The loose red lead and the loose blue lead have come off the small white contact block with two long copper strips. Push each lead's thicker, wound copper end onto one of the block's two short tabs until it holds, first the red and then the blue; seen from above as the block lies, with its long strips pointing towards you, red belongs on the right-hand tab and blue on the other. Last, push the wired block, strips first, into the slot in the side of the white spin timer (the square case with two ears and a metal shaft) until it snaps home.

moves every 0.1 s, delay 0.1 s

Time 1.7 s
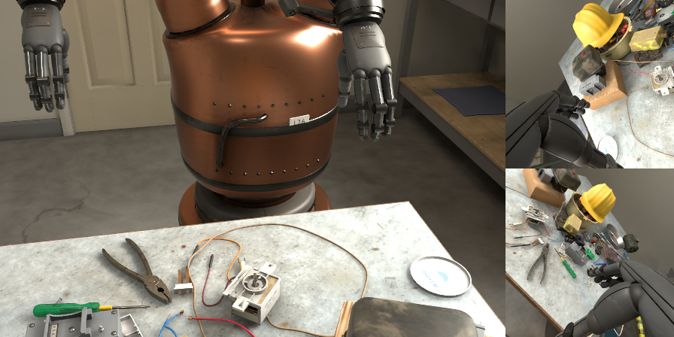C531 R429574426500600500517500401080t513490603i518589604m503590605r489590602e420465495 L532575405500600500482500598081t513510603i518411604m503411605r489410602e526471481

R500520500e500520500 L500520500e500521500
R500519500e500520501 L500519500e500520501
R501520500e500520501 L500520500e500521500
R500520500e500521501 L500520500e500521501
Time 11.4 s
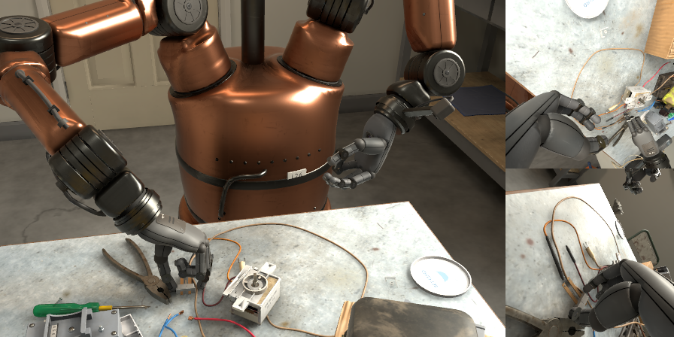C531 R475628385501598483600500509015t513520605i513559605m505536563r492534556e408567449 L529599413413500451500400500017t513475605i520446605m505446605r492466556e556507473

Ri499500500
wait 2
Rt500499500
Rt500506500i500494500
hold
R499500500i501493500
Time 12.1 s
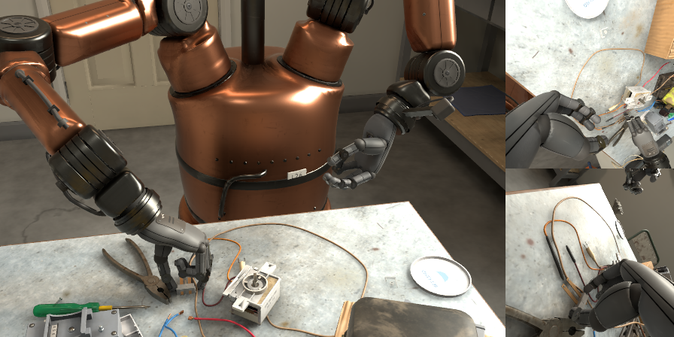C531 R475628385501598483600500509013t512521605i512558606m505536563r492534556e408567449 L529599412413500451500400500017t513475605i520446605m505446605r492466556e556507473

Rt500500499i501493500
Rt500504499i501494499r500500499
Rt501510498i502489497m500500498r500500498
Rt501511498m500500497
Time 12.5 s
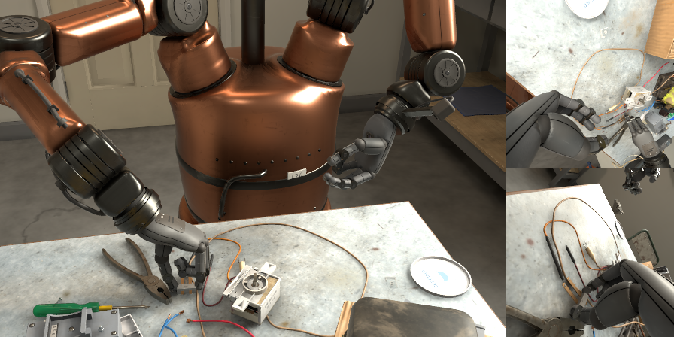C531 R475628385502598483600500509011t512522605i512555607m505536563r492534556e408567449 L529599412413500451500400500017t513475605i520446605m505446605r492466556e556507473

Rr500500497
R500500501i501490497m500500497
Rm500500497r500500498
Rr500500498
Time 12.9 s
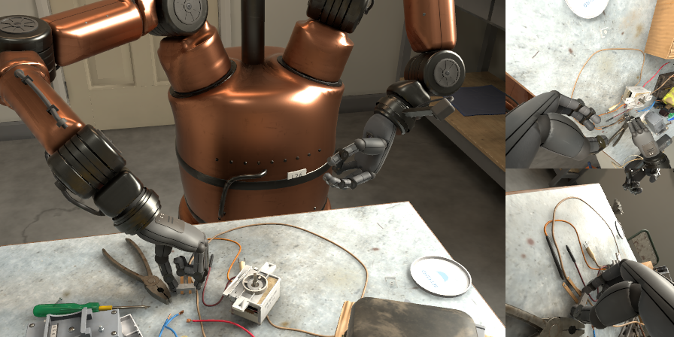C531 R475628385501598483600500509009t513524605i513555606m505537560r492534553e408567450 L529599412413500451500400500017t513475605i520446605m505446605r492466556e556507473

R500500500
Rm500500497r500500498
hold
hold
